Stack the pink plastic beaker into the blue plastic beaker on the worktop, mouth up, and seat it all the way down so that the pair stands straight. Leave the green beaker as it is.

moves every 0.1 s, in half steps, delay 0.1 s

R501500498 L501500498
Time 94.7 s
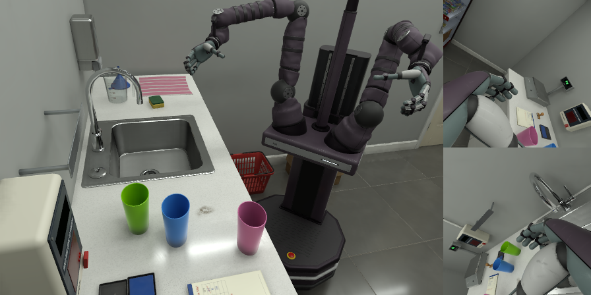C534 R494605555523515404406530482114t515476637i521609641m504609641r487610636l472611618e593568626 L633591467407522472467478592114t515524637i521391641m504391641r487390636l472389618e695582596

R503504488501500503500
R508510471503500503500
R515516443505498509500
R522524416506498511500
R528532397509498515500
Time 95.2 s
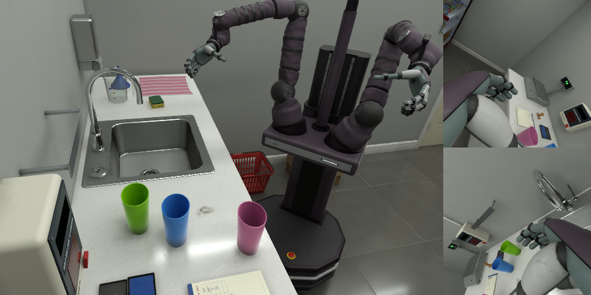C534 R496608548523517404405527482114t515476637i521609641m504609641r487610636l472611618e593568626 L633591467407522472467478592114t515524637i521391641m504391641r487390636l472389618e695582596

R531536389513498516500
R533536386515498517500
R536536385515500517500
R536536385513500516500
R537536386513500516500
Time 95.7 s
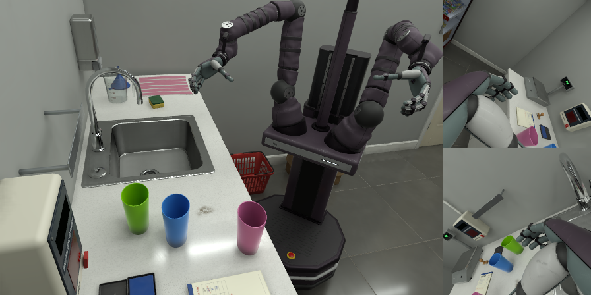C534 R503616523521529407403516483114t515476637i521609641m504609641r487610636l472611618e589568625 L633591467407522472467478592114t515524637i521391641m504391641r487390636l472389618e695582596

R537536387512500514500
R537536387511500511500
R537536387509500510500
R537538387509500510500
R538538388509502510500
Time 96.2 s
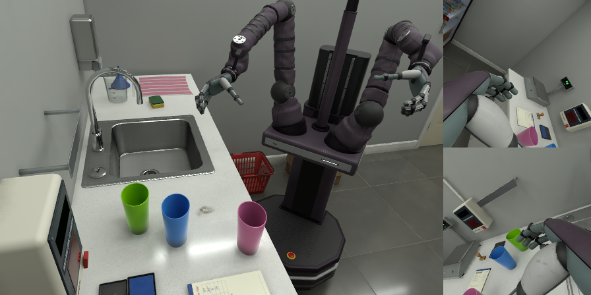C534 R511625497519539410402508483114t515476637i521609641m504609641r487610636l472611618e576567619 L633591467407522472467478592114t515524637i521391641m504391641r487390636l472389618e695582596

R537538387510502508500
R537538387510502508500
R537540387510500506500
R538540388510500506500e385546417
R536540389512502507500
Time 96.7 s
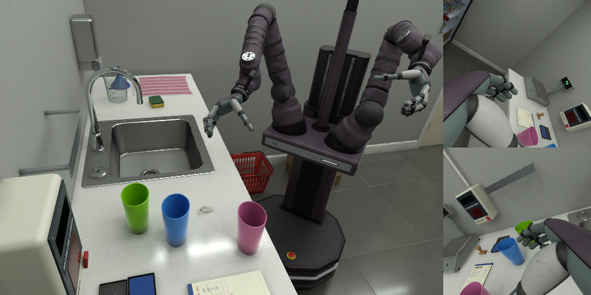C534 R519635471515548413401503484114t515476637i521609641m504610641r487610636l472611618e553570605 L633591467407522472467478592114t515524637i521391641m504391641r487390636l472389618e695582596

R531542389512502507500
R534544388515502506500
R534546388517500505500
R531548389519500506500
R525550393519500506500
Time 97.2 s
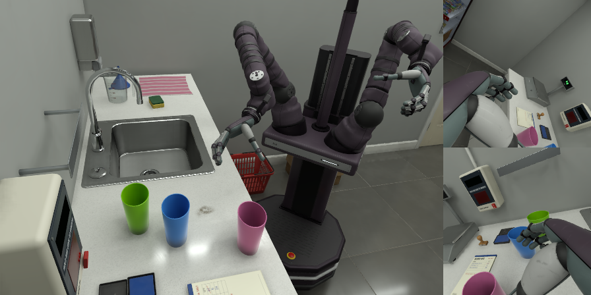C534 R525645448512557419401500485114t515476637i521609641m504609641r487610636l472611618e533584582 L633592467407523472467478592114t515524637i521391641m504391641r487390636l472389618e695582596

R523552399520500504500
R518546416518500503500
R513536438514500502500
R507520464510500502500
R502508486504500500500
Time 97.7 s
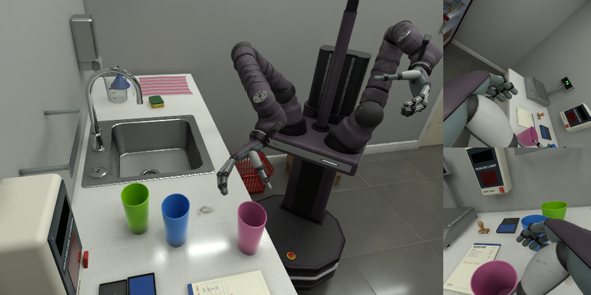C534 R530657426511570430401500485114t515476637i521609641m504610641r487610636l472611618e531598557 L633592467407523472467477592114t515524637i521391641m504391641r487390636l472389618e695582596

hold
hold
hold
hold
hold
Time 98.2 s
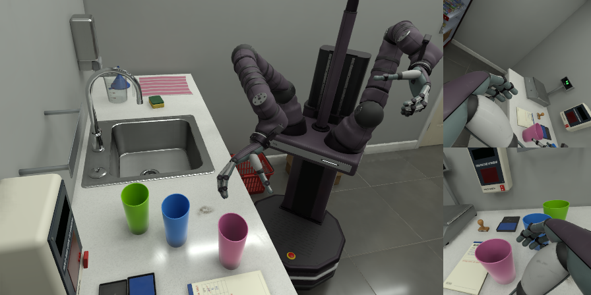C534 R530658425511571430401500485114t515476637i521609641m504609641r487610636l472611618e531599555 L633592467407523472467477592114t515524637i521391641m504391641r487390636l472389618e695582596

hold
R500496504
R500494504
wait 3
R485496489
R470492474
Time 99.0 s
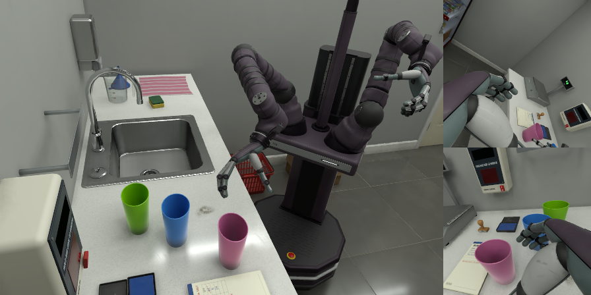C534 R530658426511571430401500485114t515476637i521609641m504609641r487610636l472611618e531599555 L633592467407523472467477592114t515524637i521391641m504391641r487390636l472389618e695582596

R447494456
R435498444
R439506448
R457510458
R479506478
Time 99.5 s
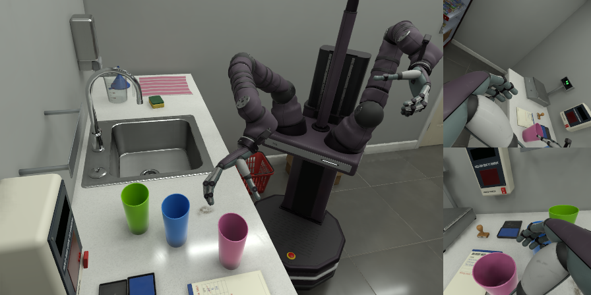C534 R519658416511571431401501485114t515476637i521609641m504610641r487610636l472611618e530607549 L633592467407523472467477592114t515524637i521391641m504391641r487390636l472389618e695582596

hold
R500498500
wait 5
R502498501
hold
hold
hold
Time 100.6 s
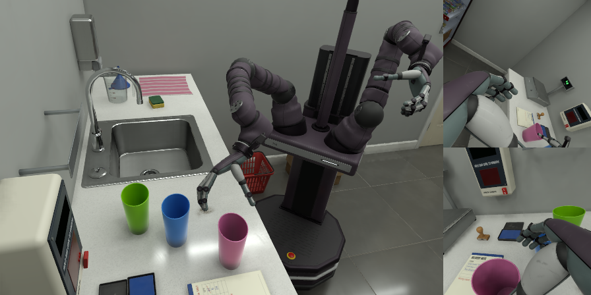C534 R516659413511571430401500485114t515476637i521609641m504609641r487610636l472611618e530610546 L633592467407523472467477592114t515524637i521391641m504391641r487390636l472389618e695582596

R502508494
R505520483499498502500
R507538468
R508548460
R508550460498500499500
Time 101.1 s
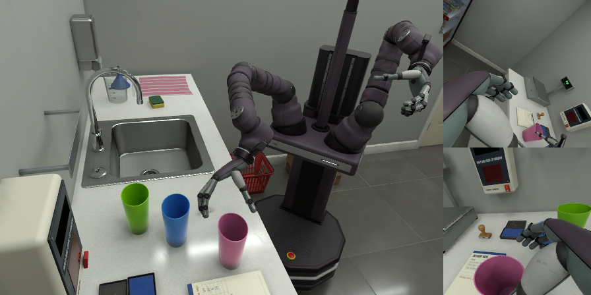C534 R516662410511571430401500484114t515476637i521609641m504610641r487610636l472611618e531613543 L633592467407523472467477592114t515524637i521391641m504391641r487390636l472389618e695582596

R508542464
R505532472
R505524478
R503514488
hold
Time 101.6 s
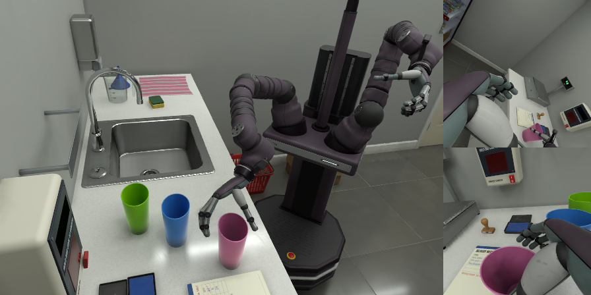C534 R518672401512570430401500484114t515476637i521609641m504609641r487610636l472611618e534621535 L633592467407523472467477592114t515524637i521391641m504391641r487390636l472389618e695582596

R499500502
hold
hold
R501500503t500510502i500488500m500488500r500488500l501491503
R501502503t500511502l501490503
Rt500512501i500489500m500488500r500488500l500489501
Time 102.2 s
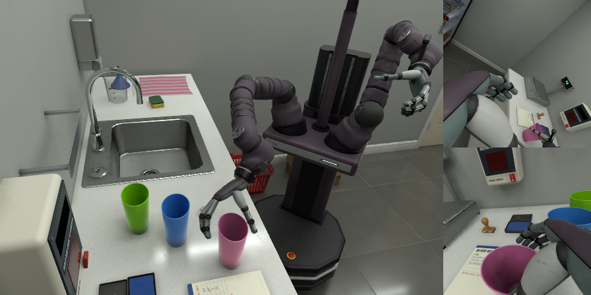C534 R518673401511570430401500484106t515481639i521602641m504603641r488603636l473605621e535622534 L633592467407523472467477592114t515524637i521391641m504391641r487390636l472389618e695582596

Rt500513500i500488500m500488500r500488500l500489500
Rt500513500i500488500m500488500r500488500l500489499
Rt500512500i500488500m500488500r500488500l500489500
Rt500512500i500488500m500488500r500488500l500489500
R499494502t500501500i500499500m500499500r500496500l500495500
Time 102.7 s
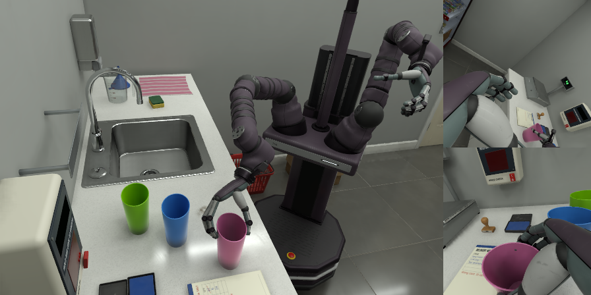C534 R518673401511570430401500484072t515499639i521585641m504586641r488584636l473587621e535622534 L633592467407523472467477592114t515524637i521391641m504391641r487390636l472389618e695582596

R499480502t500506500i500500499l500499500
R502460501t499511500i500498499m500500499
R502432501t499513500i500494499m500497499r500499500
R501408503500502500500t499510501m500495499
R492390508500504500500t500511500i500492500m500493499l500499500
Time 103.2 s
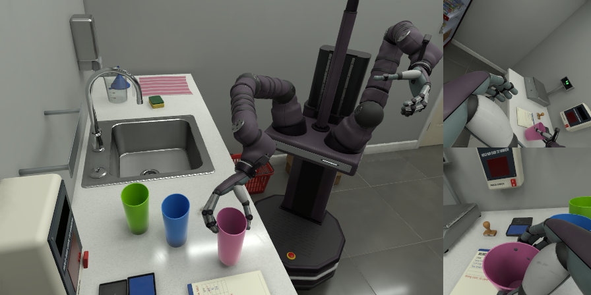C534 R518665401511570430401500484071t515501640i521586640m504588641r487583636l473584621e535620535 L633592467407523472467477592114t515524637i521391641m504391641r487390636l472389618e695582596

R482384512500506500500m500494499
R464388519500506500500
R443396526500506500500
R424418537500506500500
R408436544500506500500
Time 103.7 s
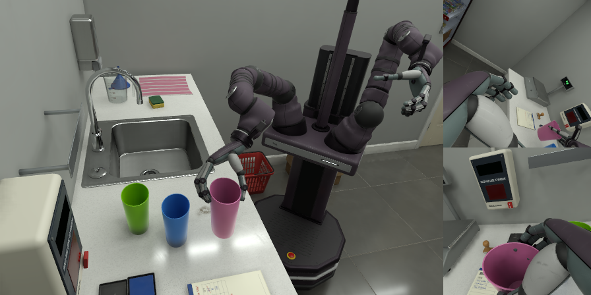C534 R510641404508571430401500488070t515500640i521584641m504586640r487583636l473583621e537614537 L633592467407522472467477592114t515524637i521391641m504391641r487390636l472389618e695582596

R397462550500506500500
R392478550498506499500
R392492550497506501500
R400498547
R422500536500504500500
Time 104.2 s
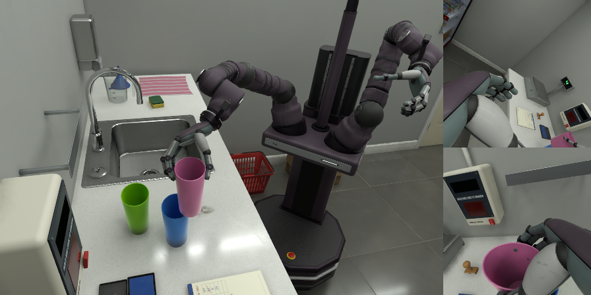C534 R487635415505570429400500493070t515500640i521584641m504586640r487583636l473583621e530613544 L633592467407523472467477592114t515524637i521391641m504391641r487390636l472389618e695582596

R445498529
R471500516
hold
hold
hold
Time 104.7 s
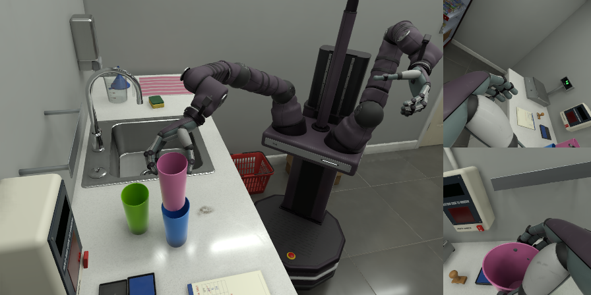C534 R477635419504570429400500494070t515500640i521584641m504586640r487583636l473583621e526615547 L633592467407523472467477592114t515524637i521391641m504391641r487390636l472389618e695582596

R508512501501500503500
R512528503503498503500
R512544503
R506552502
R504554502502500501500
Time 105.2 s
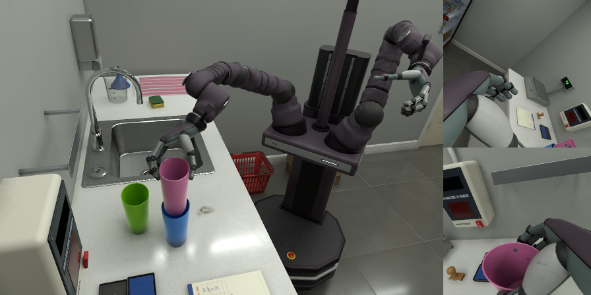C534 R478641419504571430400499494070t515500640i521584641m504586640r487583636l473583621e525615548 L633592467407523472467477592114t515524637i521391641m504391641r487390636l472389618e695582596

R502552501
R504546502
R501540503
R503532503
R501526503
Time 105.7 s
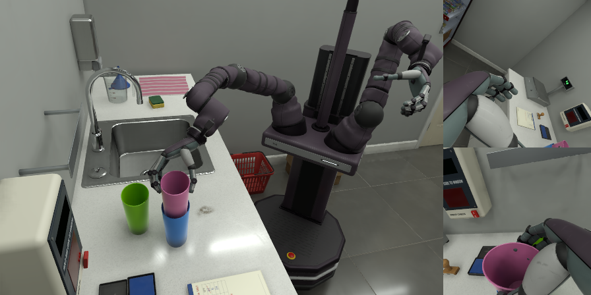C534 R478652419503572431400499494070t515500640i521584641m504586640r487583636l473583621e523617549 L633592467407523472467477592114t515524637i521391641m504391641r487390636l472389618e695582596

R502522501
R501520503
R501512503
hold
hold
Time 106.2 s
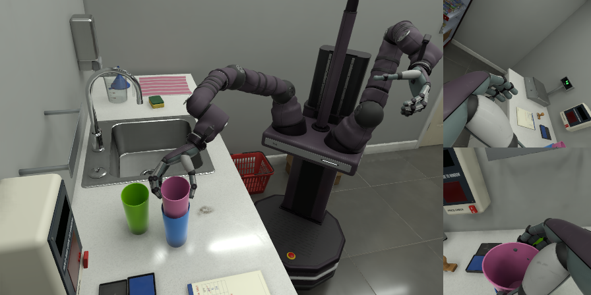C534 R478657419503572430400499494070t516500640i521584641m504586640r487583636l473583621e522618549 L633592467407523472467477592114t515524637i521391641m504391641r487390636l472389618e695582596

hold
hold
hold
Ri498493499m501496500r501498499
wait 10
Rt498511500i500494500
R502498501t499505500i500497500m500498500r500499500
R502494501t500499500i500501500m500501500r500501500
R502492501t500497500i500502500m500502500r500502500l500503500
R501488503t500496500i500504500m500504500r500504500l500505500
R500476515t500488500i500511500m500511500r500514500l500516500
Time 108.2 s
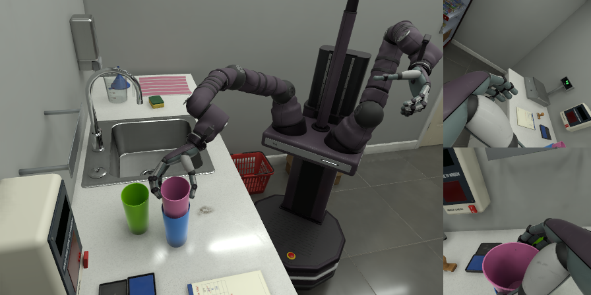C534 R478657419503572431400499494075t516498640i521587641m504588641r488584636l473585621e522618549 L633592467407523472467477592114t515524637i521391641m504391641r487390636l472389618e695582596

R499460532t500483500i500516500m500515500r500519500l500518501
R499436554t500488500
R499416569t500494500l500503500
R506408585m500501500l500502499e487440583
R516412591
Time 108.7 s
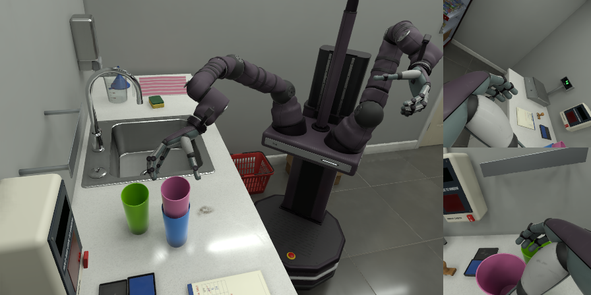C534 R478644429503572430400498494107t516481639i521603641m504604641r488603636l473603622e520611558 L633592467407523472467477592114t515524637i521391641m504391641r487390636l472389618e695582596

R529422595l500503499
R541436593
R541454578
R535470556
R520484530
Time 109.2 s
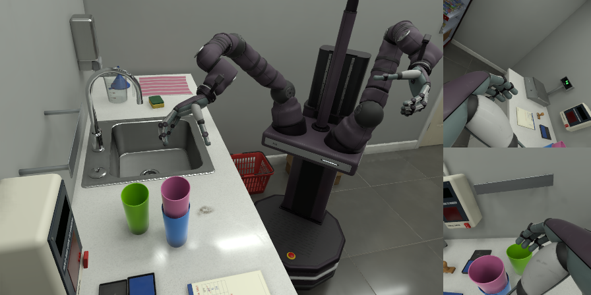C534 R485629449503572430400498494107t516481639i521603641m504604641r488603636l472607621e521596578 L633591467407523472467478592114t515524637i521391641m504391641r487390636l472389618e695582596

hold
R503498503
hold
hold
hold
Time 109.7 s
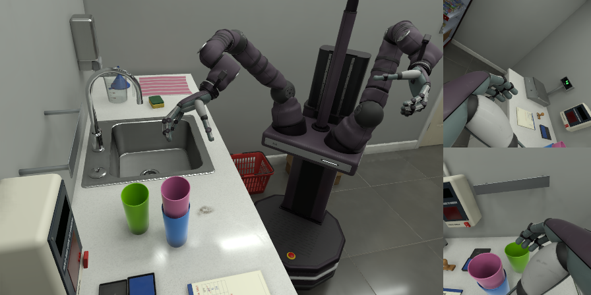C534 R486628451503572431400499494107t516481639i521603641m504604641r488603636l472607621e523593582 L633592467407523472467477592114t515524637i521391641m504391641r487390636l472389618e695582596

hold
hold
hold
hold
hold
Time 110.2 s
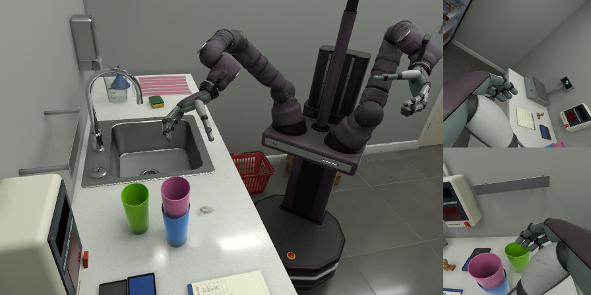C534 R486629451503572431400499494107t516481639i521603641m504604641r488603636l472607621e523593582 L633592467407523472467477592114t515524637i521391641m504391641r487390636l472389618e695582596

done
